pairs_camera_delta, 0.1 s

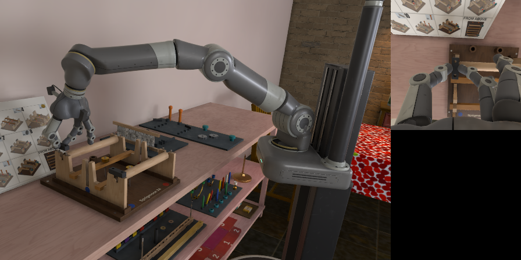R -427 36 998, -38 81 44, 51 -21 83, 11, tips 0 -20 176, 30 93 176, 0 15 178, -30 93 177. Base. Camera 543, 9 -95 -30

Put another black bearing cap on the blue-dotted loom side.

position x=+0 y=+3 z=+3 rotation rx=+0.6 ry=-0.5 rz=+1.9 grip=-11 thumb thumb_x=+0 thumb_y=+14 thumb_z=-5 index index_x=+0 index_y=+0 index_z=+0 middle middle_x=+0 middle_y=-20 middle_z=-9 ring ring_x=+0 ring_y=+1 ring_z=+0 | base forward=+0 left=+0 turn_left=+0.0
